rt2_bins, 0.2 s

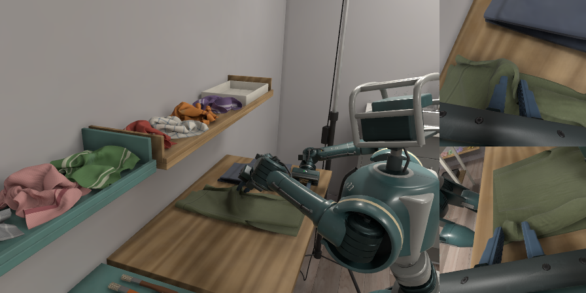R 377 -260 829, -16 83 -53, 98 19 0, 31. L 595 -167 833, 62 -17 -76, -75 -40 -53, 19. Base. Camera -86 1028 1509, 52 -78 -33, -83 -56 1

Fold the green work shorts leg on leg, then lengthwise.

0 128 128 128 128 128 128 164 128 128 128 128 128 128 199 128 128 128
